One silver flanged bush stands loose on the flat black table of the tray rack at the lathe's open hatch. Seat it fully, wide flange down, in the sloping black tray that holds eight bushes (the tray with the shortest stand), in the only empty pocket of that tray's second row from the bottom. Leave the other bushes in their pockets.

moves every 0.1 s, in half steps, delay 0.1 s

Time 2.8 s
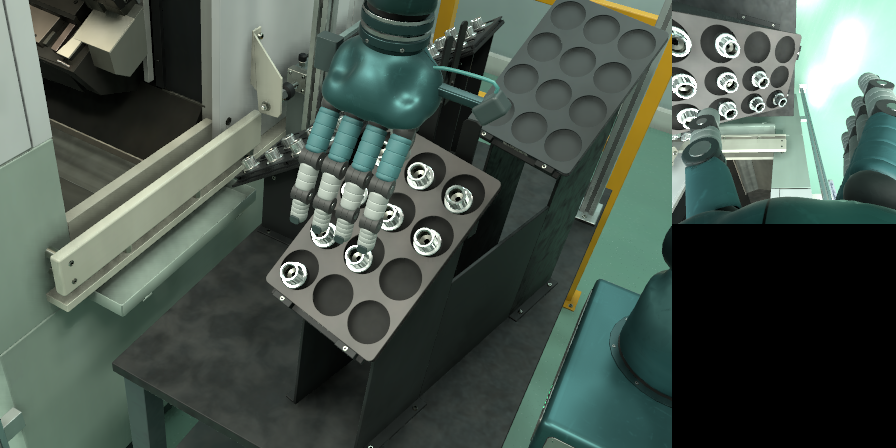C539 R517599388500600500452500413126t500424645i535574647m512574647r488574647l465574647

hold
Ri500503499l500503499
Ri500511495l500511495
Ri500517491l500517491
Ri500519489l500519489
Ri500514491l500514491
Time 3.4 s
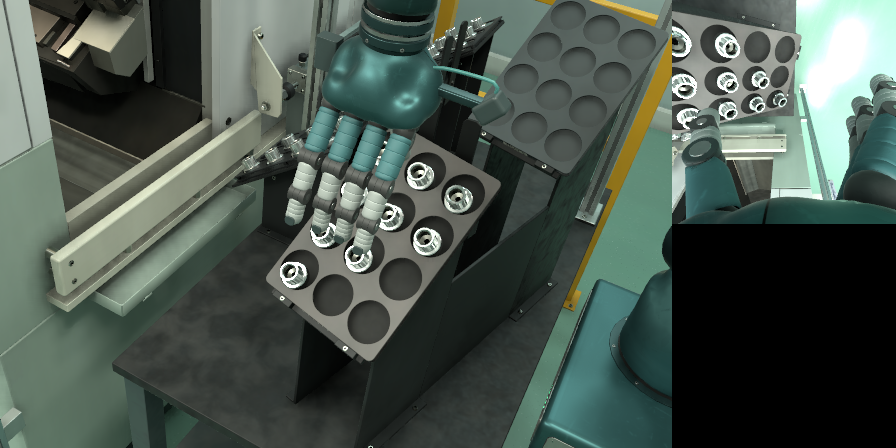C539 R517599388500600500451500413126t500424645i535585641m512574647r488574647l465585641

Ri500512491l500512491
Ri500509493l500509493
hold
Ri500504497l500504497
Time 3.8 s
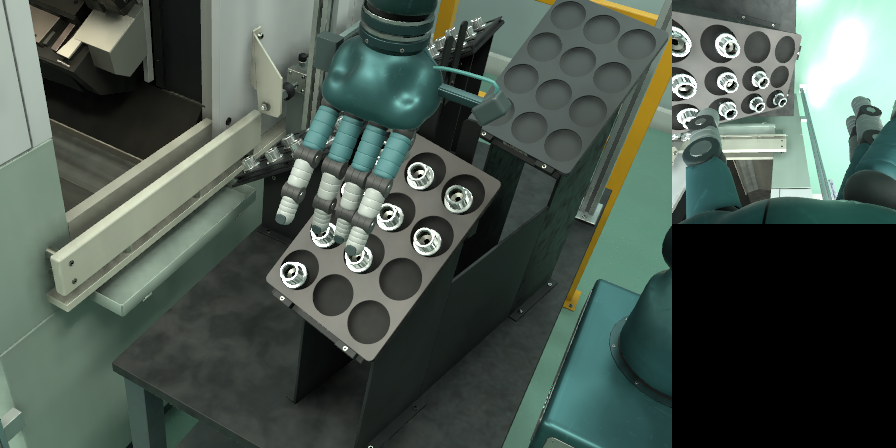C539 R517599388500600500451500413126t500424644i535600631m512574647r488574647l465600631

R488508514t500504500m500496500r500496500
R469522535497498499500t500507500m500493500r500493500
R453536555497496497500t500510500m500490500r500490500
R444544567494494496500t500511500m500490500r500490500
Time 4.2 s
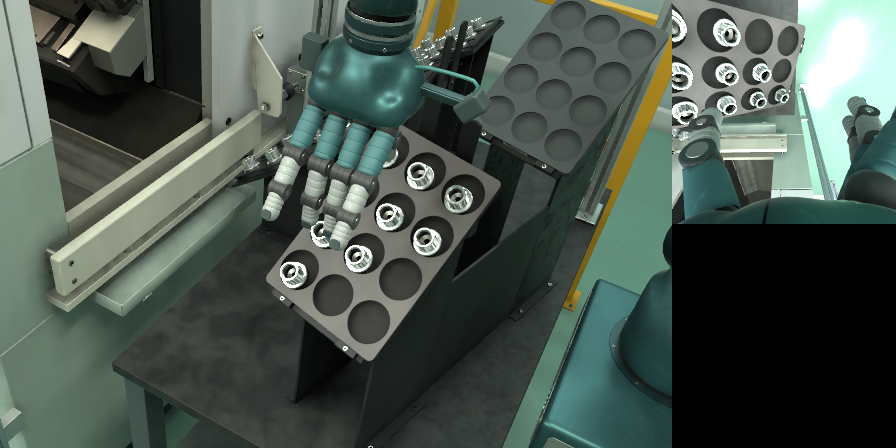C539 R513602393500600499452499412122t500429645i535603629m512568647r488568647l465603629

R441552572494494496500t500510499m500490499r500490499
R442556575495496497500t500508499m500489499r500489499
R448560574493496498500t500506500m500489500r500489500
R450564573493496498500t500506499m500489500r500489500
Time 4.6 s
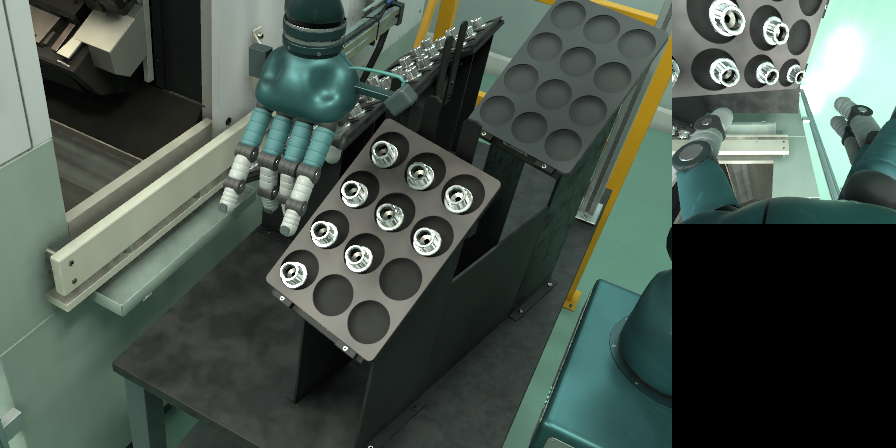C539 R501613408504600495455497411098t500439645i535603629m512555646r488555646l465603629

R456570573494498500500t500507499m500489500r500489500
R460572572492498501500t500508499m500488500r500488500
R466576570490500501500t500509500m500488500r500488500
R469578567492500502500t500510500m500488500r500488500
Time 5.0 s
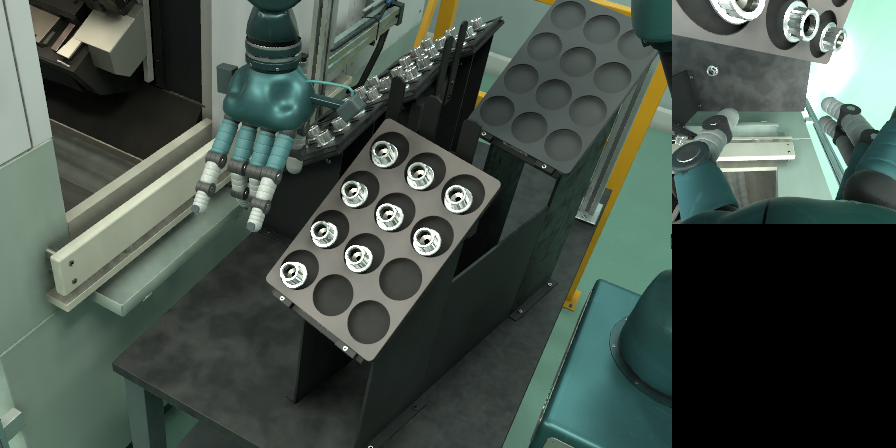C539 R492628423505599489457492410079t500445644i535603629m512542646r488542646l465603629

R474582567493502504500t500510500m500495500r500495500
R480586568494502506500t500511500m500495500r500495500
R487586565494502508500t500511500m500496500r500496500
R493588561495502512500t500510500
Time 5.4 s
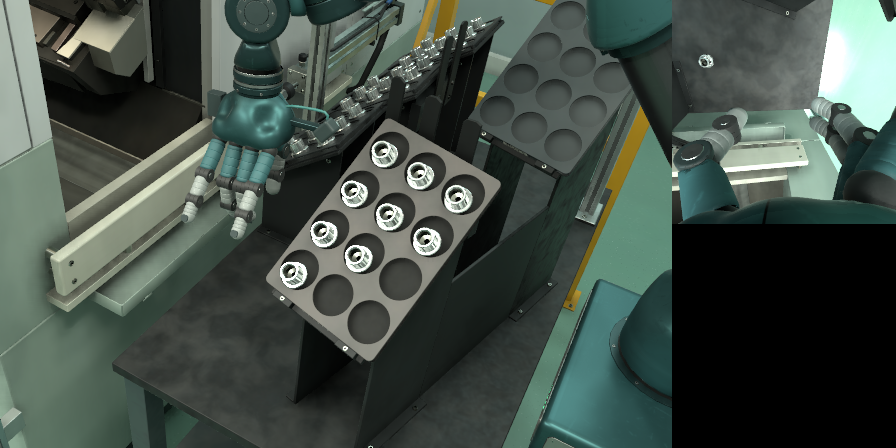C539 R487645437502599483457486411061t500454644i535603629m512534647r488534647l465603629

R502590558499502515500t500511500
R512592555500502519500t500504499i500499501m500496499r500496499l500499501
R523590551503504522500t500513498i500496504m500488498r500488498l500496504
R533592548508506525500t500502500i500500499m500501500r500501500l500500499
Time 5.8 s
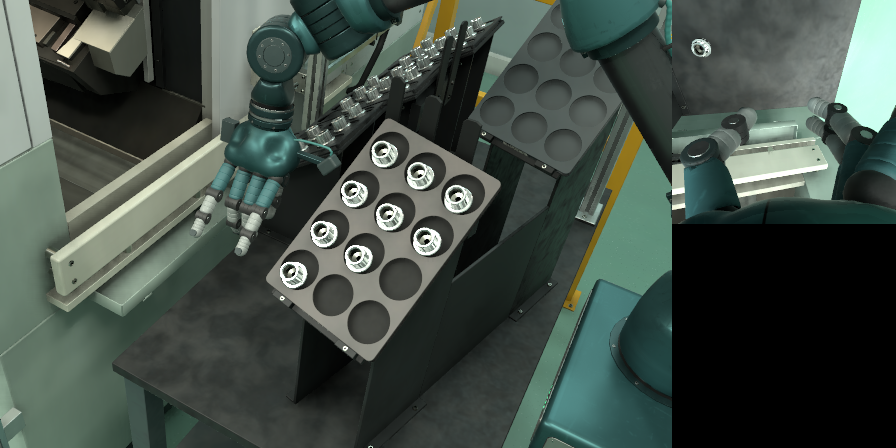C539 R488665449490598482457479412048t500463644i535602629m512530646r488530646l465602629

R541590543515508527500t500502500i500501499m500501500r500501500l500501499
R549586541519510525500t500500501m500506501r500506501
R556576543521512525500i500504496l500504496
R563568545523512524500i500503497l500503497
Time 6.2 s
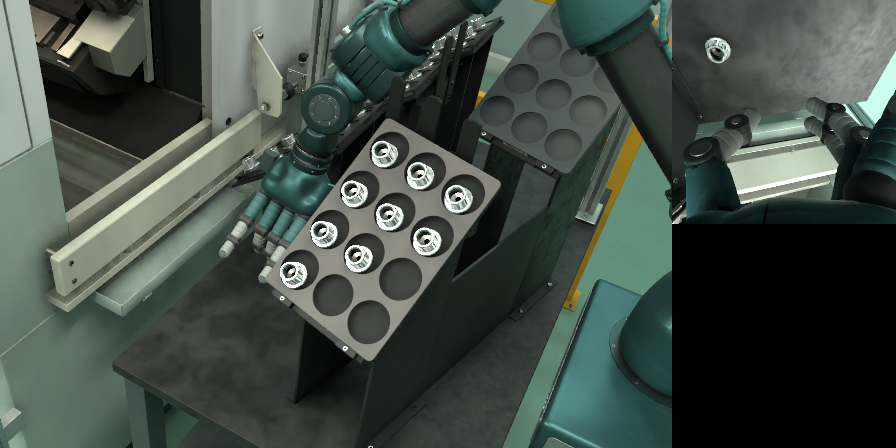C539 R496683459472596493455480413045t500466644i535600631m512529646r488529646l465600631

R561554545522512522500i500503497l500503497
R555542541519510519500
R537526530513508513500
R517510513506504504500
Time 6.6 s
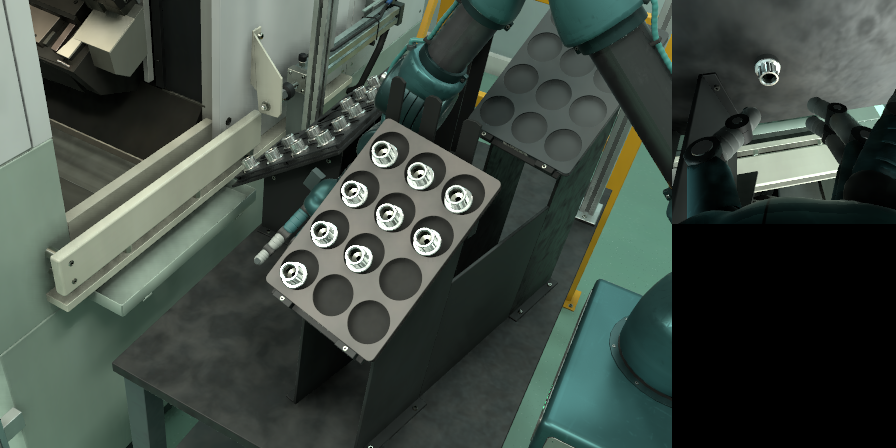C539 R508694468458590508451485414045t500467645i535600631m512530646r488530646l465600631

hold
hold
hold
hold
